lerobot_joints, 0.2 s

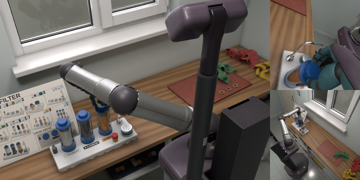R joints -68 60 -63 64 22 107 129, 473 261 1005, 0 -1 -100, -44 -90 0, 34, tips 14 20 124, 23 69 125, 6 69 126, -10 43 56, -22 42 51. Torso joints 666. Base. Camera -507 595 1868, 70 -37 -61, -49 -87 -4
{"j1.pos": -68.2, "j2.pos": 59.9, "j3.pos": -63.1, "j4.pos": 63.5, "j5.pos": 22.4, "j6.pos": 106.7, "j7.pos": 128.5, "grip.pos": 36, "thumb_x.pos": 14.3, "thumb_y.pos": 20.1, "thumb_z.pos": 124.3, "index_x.pos": 23.3, "index_y.pos": 69.5, "index_z.pos": 125.3, "middle_x.pos": 6.1, "middle_y.pos": 69.4, "middle_z.pos": 125.5, "ring_x.pos": -9.9, "ring_y.pos": 43.2, "ring_z.pos": 55.9, "little_x.pos": -22.1, "little_y.pos": 41.9, "little_z.pos": 50.9, "t1.pos": 666.4, "forward.pos": 0.0, "left.pos": 0.0, "turn_left.pos": 0.0}

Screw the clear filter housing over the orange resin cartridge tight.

{"j1.pos": -67.6, "j2.pos": 60.3, "j3.pos": -62.9, "j4.pos": 63.0, "j5.pos": 23.2, "j6.pos": 107.2, "j7.pos": 129.4, "grip.pos": 20, "thumb_x.pos": 17.7, "thumb_y.pos": 34.4, "thumb_z.pos": 122.0, "index_x.pos": 22.6, "index_y.pos": 63.1, "index_z.pos": 124.0, "middle_x.pos": 5.9, "middle_y.pos": 59.3, "middle_z.pos": 122.6, "ring_x.pos": -10.0, "ring_y.pos": 43.0, "ring_z.pos": 55.8, "little_x.pos": -21.7, "little_y.pos": 41.9, "little_z.pos": 50.9, "t1.pos": 666.2, "forward.pos": 0.1, "left.pos": -0.1, "turn_left.pos": 0.0}
